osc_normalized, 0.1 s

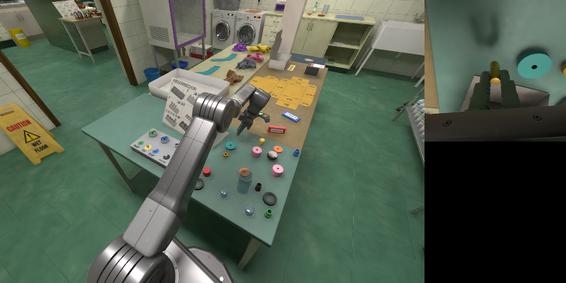R 197 -715 70, 31 14 -94, -43 90 -1, 13. Base. Head -52 45. Camera -120 -69 696, 43 -55 -71, -79 -62 0

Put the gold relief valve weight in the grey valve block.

[-0.052, 0.133, 0.031, 0.002, 0.001, 0.081, 0.84, 0.000, 0.000, 0.000, 0.000, 0.000]
